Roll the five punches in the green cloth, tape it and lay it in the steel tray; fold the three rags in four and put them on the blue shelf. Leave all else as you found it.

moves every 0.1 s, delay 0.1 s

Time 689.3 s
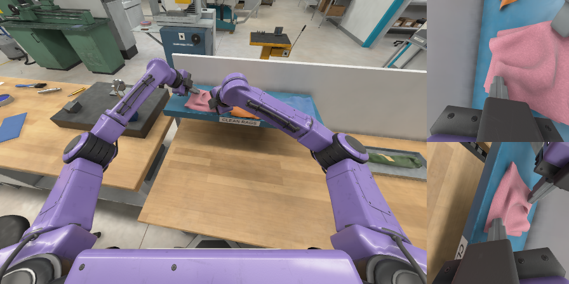C552 R498598377467574559464433565000e586580304 L480597404552570548482565426000e416580305 E500552

L495501506
L495501507
L495501507
L494501507
L494501507
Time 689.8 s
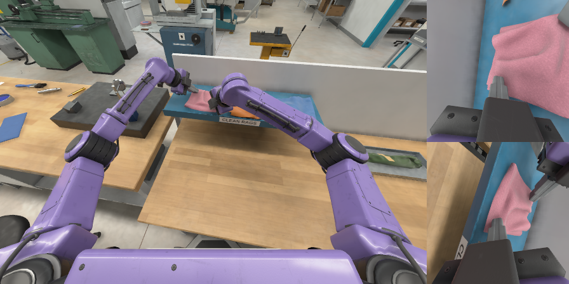C552 R498598377467574559464433565000e586580304 L478597406553570548482565426000e417579305 E500552

L494501507
L495501507
L495501507
L495501506
hold
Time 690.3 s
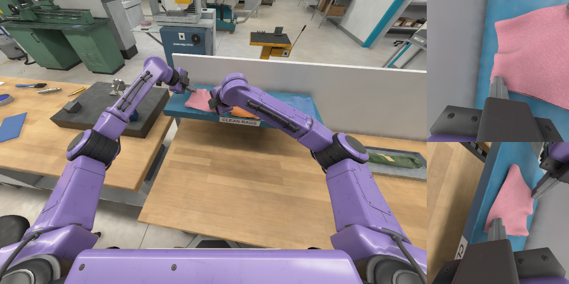C552 R498598377467574559464433565000e586580304 L476597409552570548482565426000e419578306 E500552

hold
hold
L500500501
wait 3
R500491501 L500492500
R501480500 L499484499
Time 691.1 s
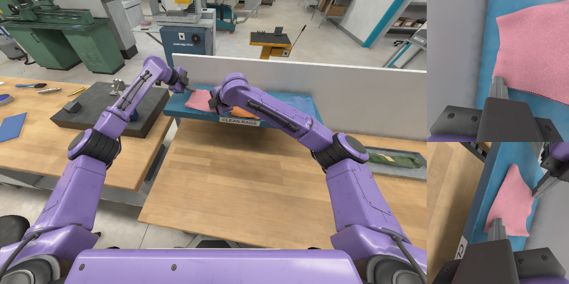C552 R498598377467574559464433565000e586580304 L476598409552570548482565426000e419578306 E500552

R509469497499501500500 L495474492500500501500e493493498
R520464491499502500500 L489469482500499502500e481493495
R534469485499504500500e525488491 L482471470500499503500e468497490
R545479481499505499500e535493485 L477477461499499504500e458499483
R552488478498505499500e540497480 L473483455499499505500e454500480
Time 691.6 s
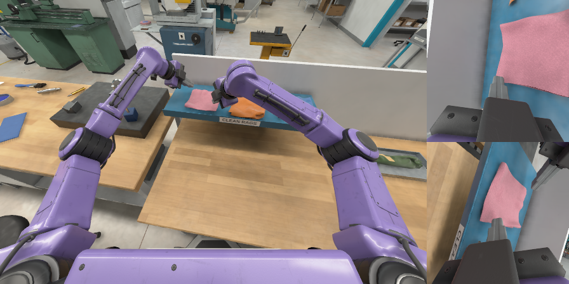C552 R505587374469574559466433566000e592575302 L472588404551571549481564426000e411576303 E500552

R556493477498506499500e543497476 L471486452498499505500e454501476
R557495477497506499500e544497472 L471487451498499506500
R557495476497506499500e542497470 L470487450498499506500
R557494476497506499500e541496467 L470487450498500506500
R557495476498506499500e537496466 L470487450498500505500
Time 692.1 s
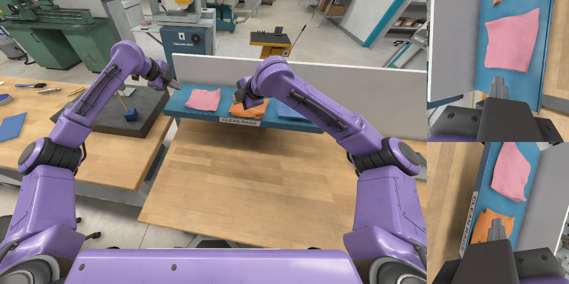C552 R528583365475576560471435571000e609573292 L460581383544575549478562425000e394575293 E500552

R557494476498506499500e538496462 L470487451498500505500
R557495476497506499500e534496461 L470487451498499505500
R557495476497506499500e532496459 L471487451498499506500
R556495477497506499500e529496459 L471488452498499506500
R548496480498505499500 L475490459
